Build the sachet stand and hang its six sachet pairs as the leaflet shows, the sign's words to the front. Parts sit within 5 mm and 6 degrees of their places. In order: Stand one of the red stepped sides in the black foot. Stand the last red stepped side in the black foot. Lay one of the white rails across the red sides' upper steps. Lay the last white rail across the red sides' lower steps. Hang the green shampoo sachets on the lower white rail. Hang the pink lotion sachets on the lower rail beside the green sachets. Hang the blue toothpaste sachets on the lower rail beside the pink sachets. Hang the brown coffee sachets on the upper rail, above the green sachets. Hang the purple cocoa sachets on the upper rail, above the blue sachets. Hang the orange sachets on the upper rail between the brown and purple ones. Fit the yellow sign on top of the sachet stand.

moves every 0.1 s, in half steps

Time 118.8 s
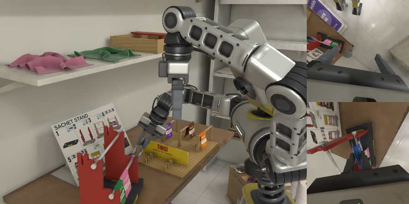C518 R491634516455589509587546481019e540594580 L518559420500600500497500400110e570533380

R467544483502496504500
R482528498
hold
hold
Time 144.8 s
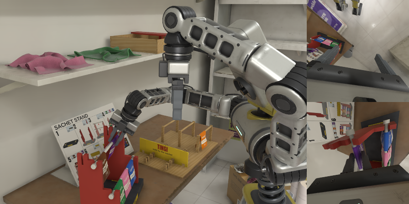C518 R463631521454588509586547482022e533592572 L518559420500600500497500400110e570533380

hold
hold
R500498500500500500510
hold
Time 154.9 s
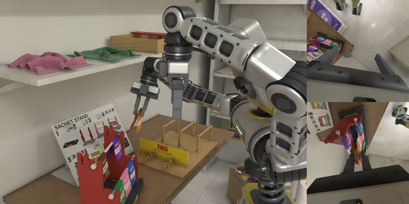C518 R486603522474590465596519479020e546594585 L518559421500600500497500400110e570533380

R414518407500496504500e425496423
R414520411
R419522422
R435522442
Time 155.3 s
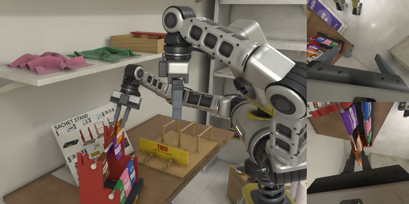C518 R469607503474590465596520480020e530593567 L518559420500600500497500400110e570533380

R453518461
R476510482
hold
hold
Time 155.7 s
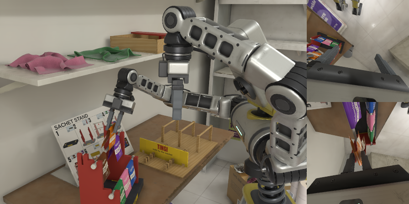C518 R464609499473590465596521480020e527593561 L518559421500600500497500400110e570533380

R500500502
R498504502
R496520502
R492538503
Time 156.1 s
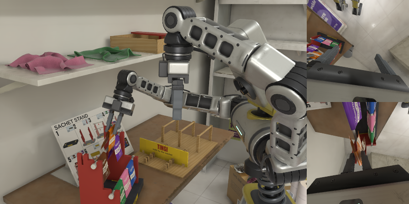C518 R464612500473590465596521480020e527594562 L518559420500600500497500400110e570533380

R490550503
R488552503
R490554503
R490554503
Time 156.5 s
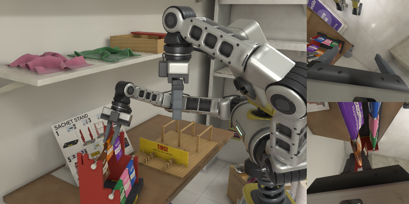C518 R461624500473590465596521480020e528600562 L518559421500600500497500400110e570533380

R490548501
R492540503
R494522501
hold
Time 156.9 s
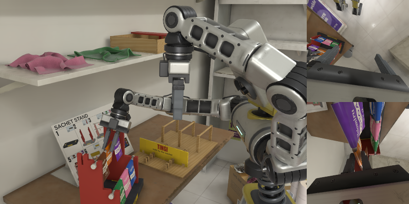C518 R460630500473589464596521480020e528604563 L518559420500600500497500400110e570533380

hold
hold
R498502500500500500500
hold
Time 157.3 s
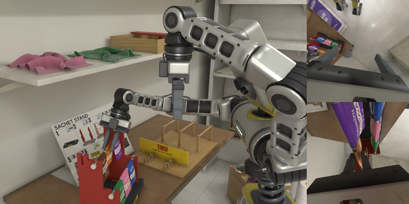C518 R460630500473589464596521480020e528604563 L518559420500600500497500400110e570533380

hold
hold
R500500500
hold
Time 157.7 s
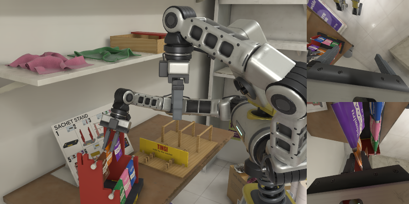C518 R460630500473589464596521480020e528604563 L518559420500600500497500400110e570533380

hold
hold
R498500500500500500510
R498500500500500500504
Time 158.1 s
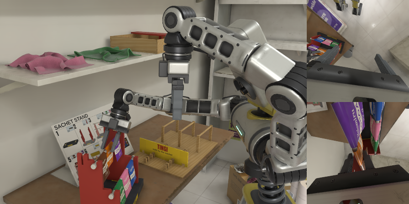C518 R460630500473589464596521480029e528604563 L518559421500600500497500400110e570533380

hold
hold
hold
hold
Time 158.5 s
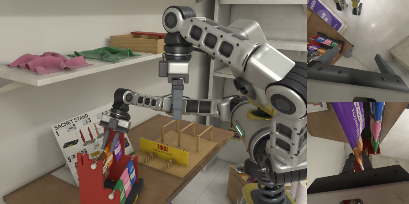C518 R460630500473589464596521480024e528604562 L518559421500600500497500400110e570533380

hold
hold
hold
hold
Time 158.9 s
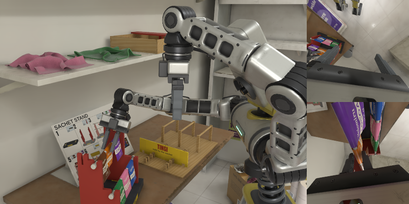C518 R460630500473589464596521480024e528604562 L518559421500600500497500400110e570533380

hold
hold
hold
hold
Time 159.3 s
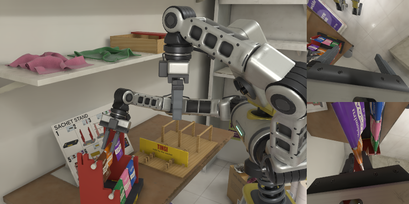C518 R460630500473589464596521480024e528604562 L518559421500600500497500400110e570533380

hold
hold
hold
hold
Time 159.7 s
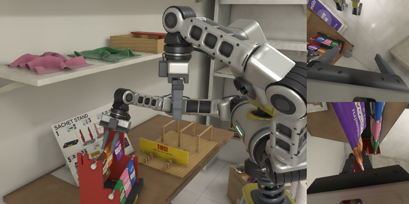C518 R460630500473589464596521480024e528604562 L518559421500600500497500400110e570533380

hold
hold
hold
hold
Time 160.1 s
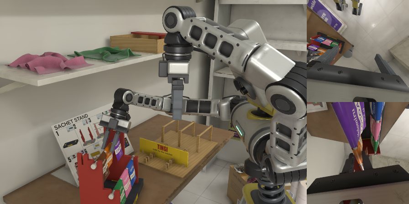C518 R460630500473589464596521480024e528604562 L518559421500600500497500400110e570533380

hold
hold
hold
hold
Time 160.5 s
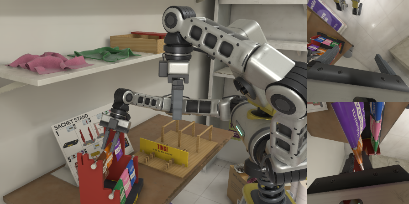C518 R460630500473589464596521480024e528604562 L518559421500600500497500400110e570533380

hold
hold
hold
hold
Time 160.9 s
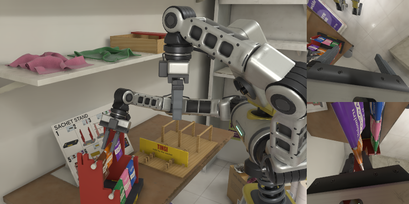C518 R460630500473589464596521480024e528604562 L518559421500600500497500400110e570533380

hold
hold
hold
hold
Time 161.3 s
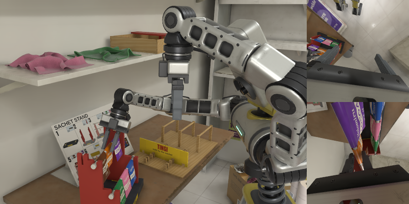C518 R460630500473589464596521480024e528604562 L518559421500600500497500400110e570533380

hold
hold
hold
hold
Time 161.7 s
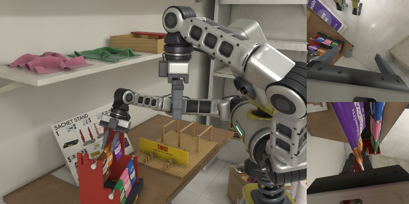C518 R460630500473589464596521480024e528604562 L518559421500600500497500400110e570533380

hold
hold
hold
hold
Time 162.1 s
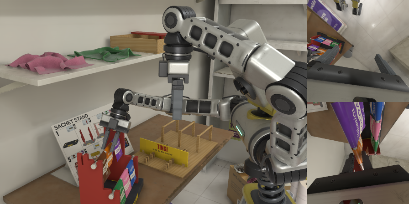C518 R460630500473589464596521480024e528604562 L518559421500600500497500400110e570533380

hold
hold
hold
R500500500500500500514
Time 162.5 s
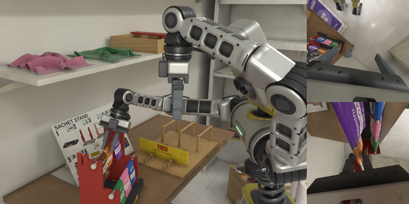C518 R460630500473589464596521480024e528604562 L518559421500600500497500400110e570533380

hold
hold
hold
hold
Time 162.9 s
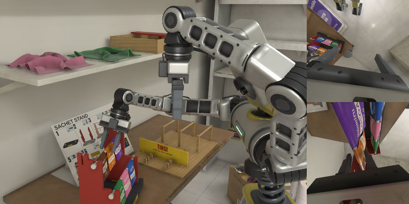C518 R460630500473589464596521480038e528604562 L518559421500600500497500400110e570533380

R504484500
R508460501502502500500
R516446498500502502500
R525448494496500504500
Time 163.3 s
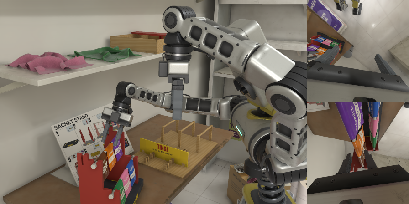C518 R463621500472589464595522479038e528601563 L518559420500600500497500400110e570533380

R539472496485500511500
R553504495472502519500
R563538490458504524500
R570560485443506527500
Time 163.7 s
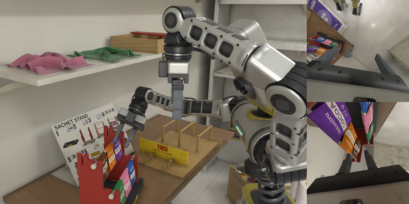C518 R472622498461576449592529472038e538610576 L518559421500600500497500400110e570533380

R566570482433506524500e627588578
R558568481430506517500
R548560486433508510500
R537554493439510504500
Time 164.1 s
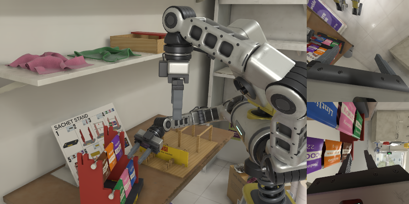C518 R486638495448532421585519451038e564627588 L518559421500600500497500400110e570533380

R528548503446514499500
R523542516452520493500
R522538524459524490500
R527536533463530486500
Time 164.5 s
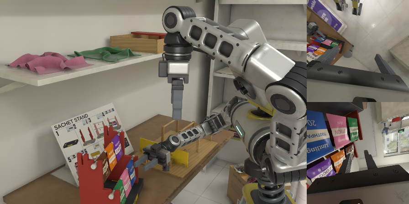C518 R492647499436508424576495435038e580638587 L518559421500600500497500400110e570533380

R541538556471546483500
R556538582480560480500e566444544
R569536599488568483500e567440539
R576536604497570486500
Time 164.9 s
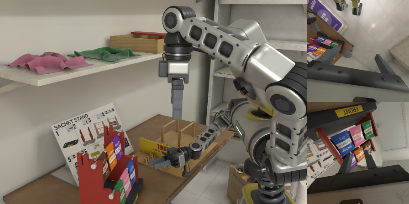C518 R505655517409510459538477410038e596631593 L518559421500600500497500400110e570533380

R582532606505568490500
R586532607511566495500
R590530605512564499500
R595530603514560501500
